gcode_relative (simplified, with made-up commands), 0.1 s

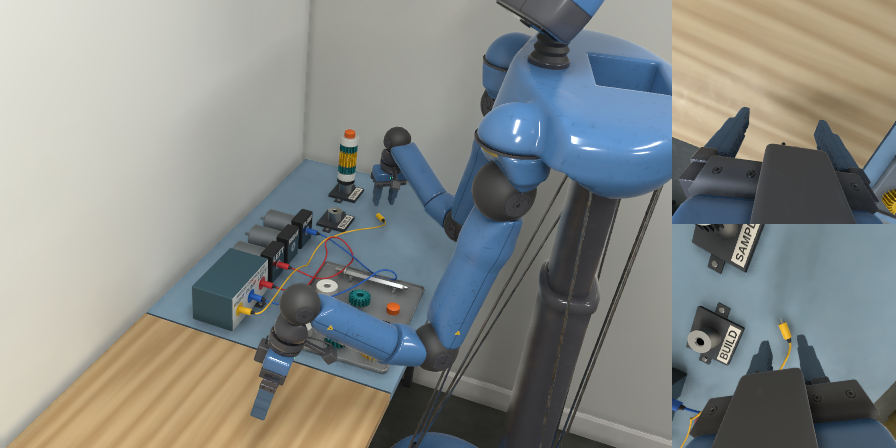R 360 -510 927, 10 -19 -98, -88 -47 0, 38. L 459 406 966, 23 12 -97, 1 -99 -12, 94. Base. Camera 181 1439 2012, 14 -84 -52, -98 -20 7

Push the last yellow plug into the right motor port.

T1 G91 G1 X1.4 Y-4.7 Z-3.1 A0.6 B0.3 C2.1 S37.7
